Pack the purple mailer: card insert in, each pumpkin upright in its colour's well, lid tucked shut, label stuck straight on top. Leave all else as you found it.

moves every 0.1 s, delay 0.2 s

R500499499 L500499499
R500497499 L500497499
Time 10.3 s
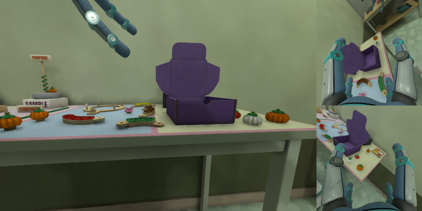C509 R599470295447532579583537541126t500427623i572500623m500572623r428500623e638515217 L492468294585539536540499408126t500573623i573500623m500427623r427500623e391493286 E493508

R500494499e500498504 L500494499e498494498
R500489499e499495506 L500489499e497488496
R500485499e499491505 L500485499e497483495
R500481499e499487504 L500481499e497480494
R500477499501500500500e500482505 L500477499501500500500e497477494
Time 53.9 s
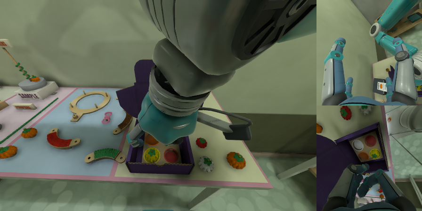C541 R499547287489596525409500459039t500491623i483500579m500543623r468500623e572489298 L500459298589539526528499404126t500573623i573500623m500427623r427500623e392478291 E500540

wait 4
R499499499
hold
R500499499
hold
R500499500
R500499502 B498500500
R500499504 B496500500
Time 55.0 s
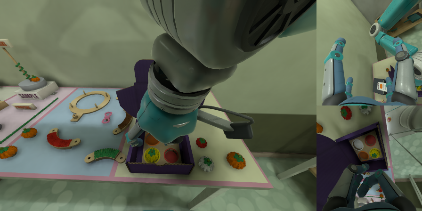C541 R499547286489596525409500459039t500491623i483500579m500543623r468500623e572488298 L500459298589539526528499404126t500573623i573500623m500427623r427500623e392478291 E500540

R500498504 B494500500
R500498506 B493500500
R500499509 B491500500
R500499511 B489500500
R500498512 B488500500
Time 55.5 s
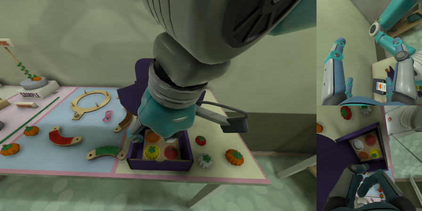C541 R499547290489596525409500459039t500491623i483500579m500543623r468500623e573487298 L500459298589539526528499404126t500573623i573500623m500427623r427500623e392478291 E500540

R500498513 B486500500
R500499514 B485500500
R500499514 B485500500
R499498515 B484500500
R500498516501500500500 B484500500
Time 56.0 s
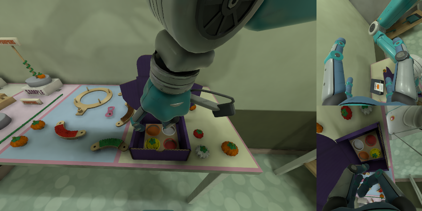C541 R499547297489596525409500459039t500491623i483500579m500543623r468500623e575486298 L500459298589539526528499404126t500573623i573500623m500427623r427500623e392478291 E500540

R500499515 B484500500
R500499515 B484500500
R500499515 B484500500
R500498514 B485500501
R500499513 B487500501
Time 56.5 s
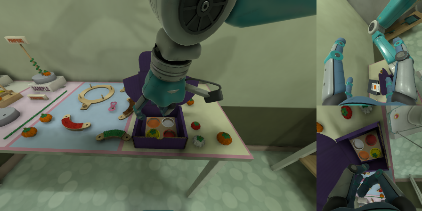C541 R499547305489596525409500459039t500491623i483500579m500543623r468500623e575485299 L500459298589539526528499404126t500573623i573500623m500427623r427500623e392478291 E500540

R500499511 B488500501
R500499511 B489500501
R499498508 B491500501
R499498506 B492500501
R499499505 B494500501
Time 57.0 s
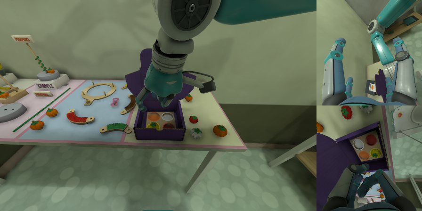C541 R499547313489596525409500459039t500491623i483500579m500543623r468500623e576484299 L500459298589539526528499404126t500573623i573500623m500427623r427500623e392478291 E500540

R500499503 B496500501
hold
R500499500
R500499500
hold
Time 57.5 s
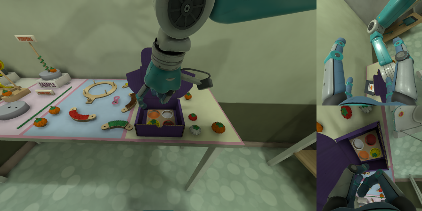C541 R499547315489596525409500459039t500491623i483500579m500543623r468500623e576484299 L500459298589539526528499404126t500573623i573500623m500427623r427500623e392478291 E500540

hold
Rt500494500m500495500
Rt500489499m500492502
Rt500488500
Rt500485501m500492502
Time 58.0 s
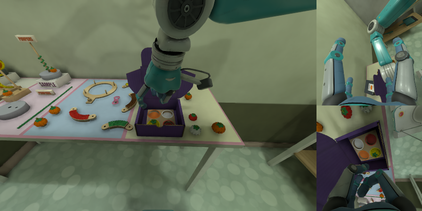C541 R499547315489596525409500459040t500488623i483500579m500541623r468500623e576484299 L500459298589539526528499404126t500573623i573500623m500427623r427500623e392478291 E500540

Rt500482501m500490501
Rt500482500m500489500
Rt500485500m500488499
Rm500488498
Rt500496500m500490498
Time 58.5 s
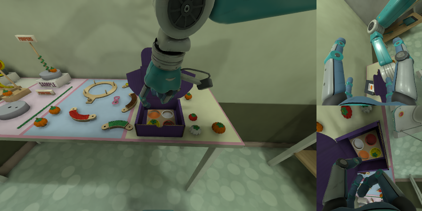C541 R499547315489596525409500459052t500463623i483500579m500528625r468500623e576484299 L500459298589539526528499404126t500573623i573500623m500427623r427500623e392478291 E500540

hold
hold
R510500501500498500500
R522501502500495500500
R537503504500492500500
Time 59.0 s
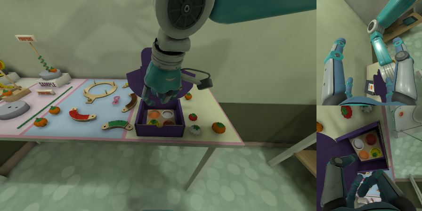C541 R499547315489596525409500459047t500457623i483500579m500517623r468500623e577484299 L500459298589539526528499404126t500573623i573500623m500427623r427500623e392478291 E500540

R546503505500490500500
R549503506500490500500
R549505506500490500500
R542512506500491501500
R535520507500492500500
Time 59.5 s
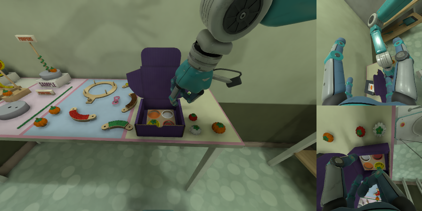C541 R518549317486596523416500446046t500457623i483500579m500517623r468500623e596482295 L500459298589539526528499404126t500573623i573500623m500427623r427500623e392478291 E500540

R518523506500495500500
R503521505
R498513502
hold
hold
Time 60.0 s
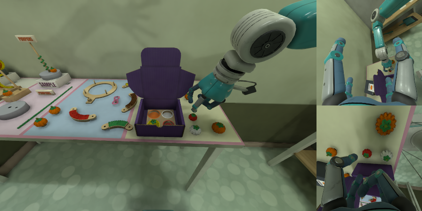C541 R532560321482596521423500437046t500457623i483500579m500517623r468500623e607485288 L500459298589539526528499404126t500573623i573500623m500427623r427500623e392478291 E500540

hold
R499498499
hold
hold
hold
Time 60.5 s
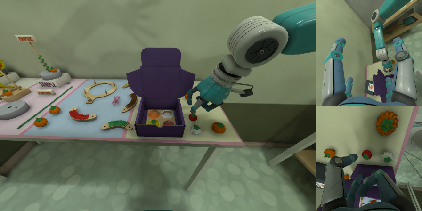C541 R532560321482596521422500437046t500457623i483500579m500517623r468500623e606485289 L500459298589539526528499404126t500573623i573500623m500427623r427500623e392478291 E500540

hold
R500498499
hold
hold
hold
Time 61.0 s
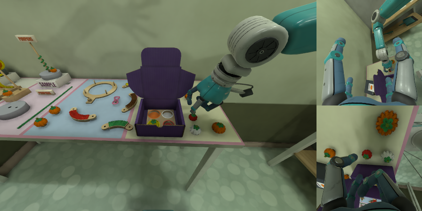C541 R532560321482596521422500437046t500457623i483500579m500517623r468500623e606485289 L500459298589539526528499404126t500573623i573500623m500427623r427500623e392478291 E500540

R500509502
R499520504
R498523503
R498520503
R497518503
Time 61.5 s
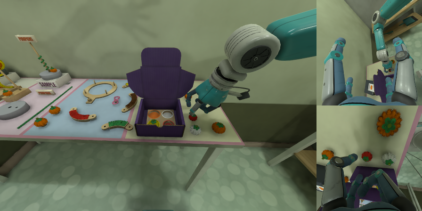C541 R532565322482596521422500437046t500457623i483500579m500517623r468500623e605488289 L500459298589539526528499404126t500573623i573500623m500427623r427500623e392478291 E500540

R497515502
R498508501
hold
hold
hold
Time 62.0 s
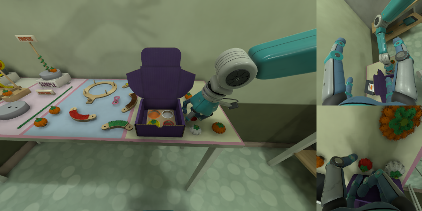C541 R531574323483596521422500437046t500457623i483500579m500517623r468500623e602493288 L500459298589539526528499404126t500573623i573500623m500427623r427500623e392478291 E500540

Rt500510500m500493500
hold
Rm500493500
Rm500494500
hold
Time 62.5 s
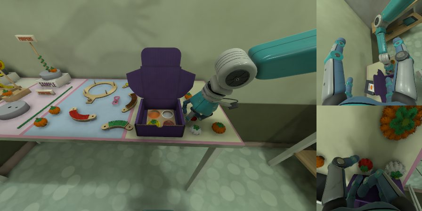C541 R531574323483596521422500437036t500464624i483500579m500513624r468500623e602493288 L500459298589539526528499404126t500573623i573500623m500427623r427500623e392478291 E500540

Rm500495499
Rt500502499m500493498
Rt500503498m500491496
Rt500505498m500490496
Rt500507498m500491495
